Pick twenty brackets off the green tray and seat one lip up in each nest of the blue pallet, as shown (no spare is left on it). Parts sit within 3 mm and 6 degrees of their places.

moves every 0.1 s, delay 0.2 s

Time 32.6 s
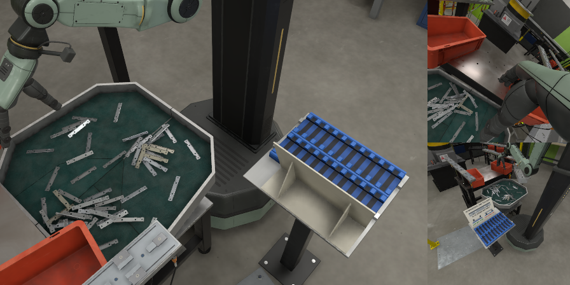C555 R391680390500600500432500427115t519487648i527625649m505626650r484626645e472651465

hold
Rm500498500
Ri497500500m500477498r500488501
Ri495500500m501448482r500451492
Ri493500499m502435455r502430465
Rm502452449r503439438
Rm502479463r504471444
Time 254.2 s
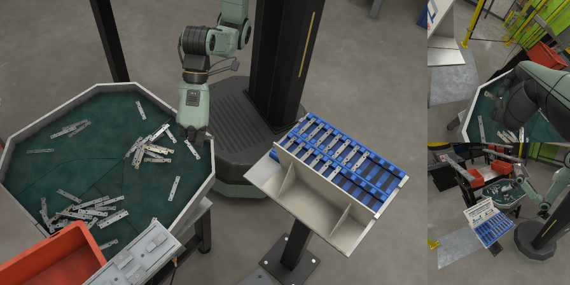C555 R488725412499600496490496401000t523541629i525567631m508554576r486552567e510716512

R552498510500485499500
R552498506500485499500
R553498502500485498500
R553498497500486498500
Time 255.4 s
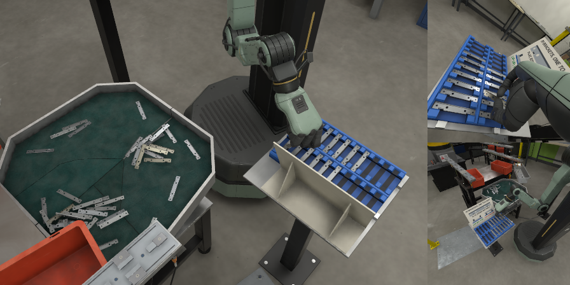C555 R554722406501600498552498414000t523541629i525567631m508554576r486552567e516714499

R533501465499491499500
R527505469499494499500
R521510473499497499500
R513513479
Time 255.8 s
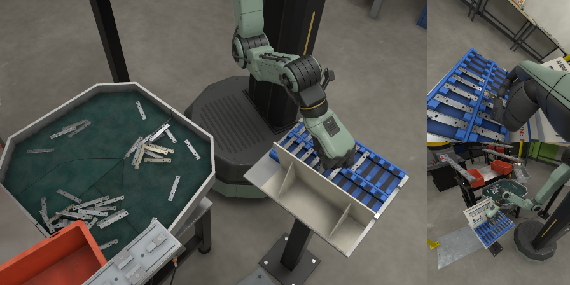C555 R570723390502600498565498424000t523541629i525567631m508554576r486552567e523709482

R507514484
R504509491
hold
hold
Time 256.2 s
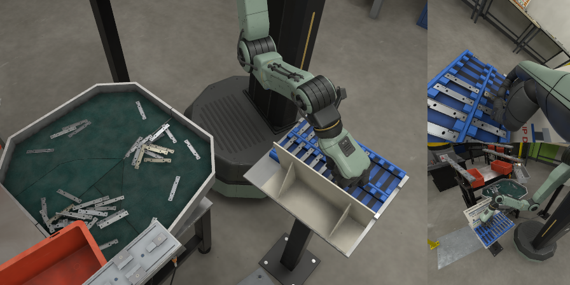C555 R577728381502600498567497426000t523541629i525567631m508554576r486552567e526706475

hold
R500504500
R500507500499500501500
R500507500
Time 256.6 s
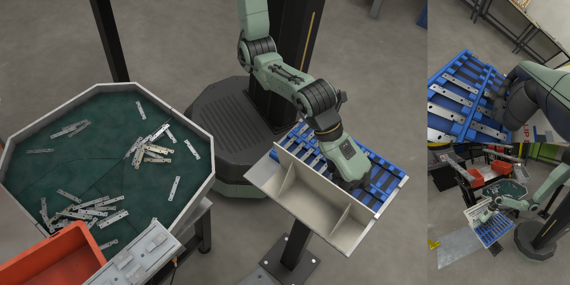C555 R578729380503600498567496425000t523541629i525567631m508554576r486552567e526706475

R500506500
R500504500
R500502500t500504498i501495497
R500501500t500501499i500498499
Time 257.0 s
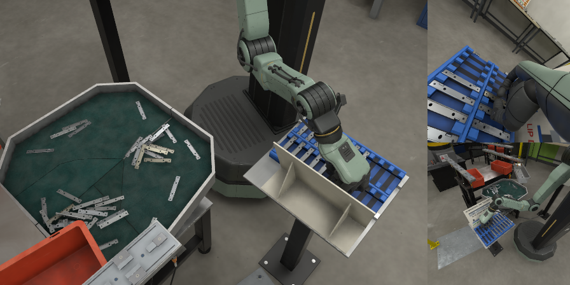C555 R578732380502600497567497425000t523541629i525567631m508554576r486552567e525707477

R500502500t500499500i500501500
hold
Rt500499500i500502500
Rt500498500
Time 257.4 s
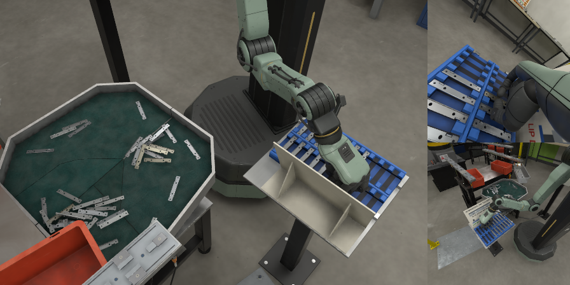C555 R578732380502600497567496425000t522541628i525567631m508554576r486552567e525707477

Rt500495501i499503500
Rt500495501
Rt500494501i500502500
Rt500495502i500501500
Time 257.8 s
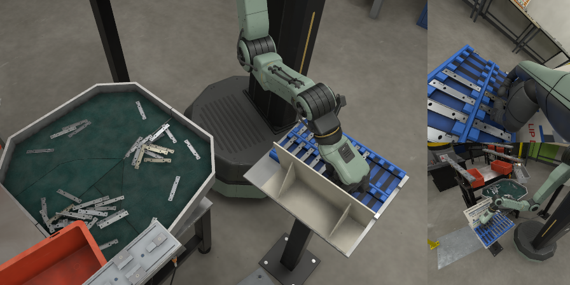C555 R578732380502600497567496425004t522539627i524571631m508554576r486552567e526707477

Rt500495502
hold
hold
R498497501
R497491503t500498502i500503500m500499514r500497513
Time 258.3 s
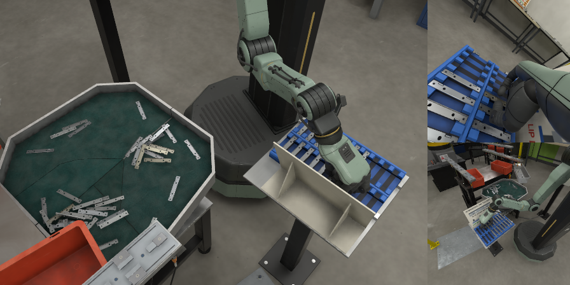C555 R578732380502600497567496425007t522537628i524571631m508554576r486552567e526707476

R495483509502500500500t500499500i500502500
R491479517503501502500t500504500i500502500m500500507r500499507
R482481525502502502500t500504499m500500503r500500503
R474487532501503500500m500500501
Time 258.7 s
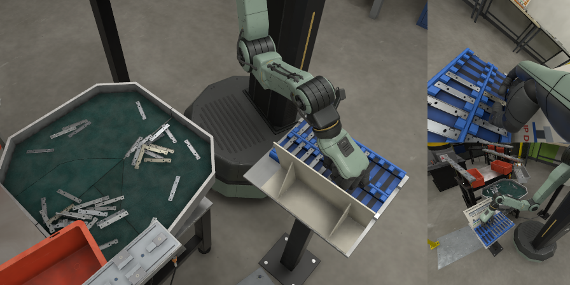C555 R576727383501600498566498425009t522534629i524574631m508552588r486549579e525707476

R467494536501505500500
R463499538501507500500
R462501537501508500500
R462501536501508501500
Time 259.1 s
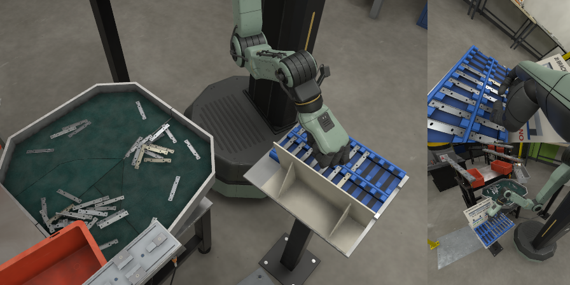C555 R563722397500600499561499421006t522538628i524574631m508552589r486549580e521711486

R459501533502508501500
R456501529502508501500
R453501523501509501500
R450502517501509501500
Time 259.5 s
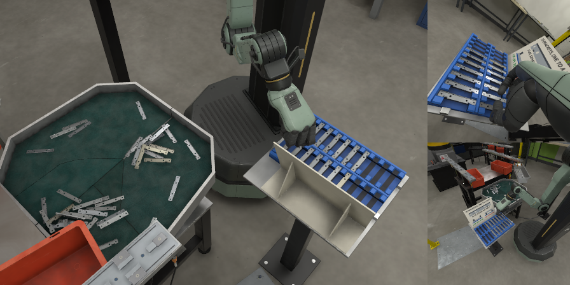C555 R545722412501600499551499414006t522538628i524574631m508552589r486549580e514715503

R448502511501510501500
R448502505501510501500
R447502500501510501500
R447502496500510501500
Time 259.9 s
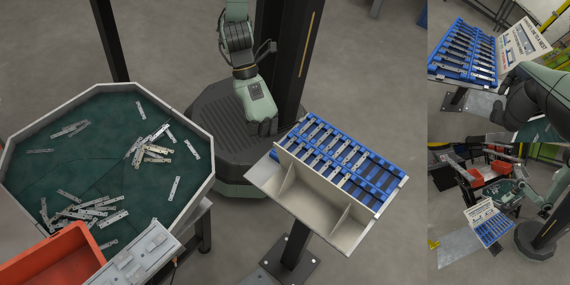C555 R523723419501600500538499408006t522538628i524574631m508552589r486549580e511716514

R448502493500510501500
R448503490501510501500
R448503488501511501500
R448502488500511501500
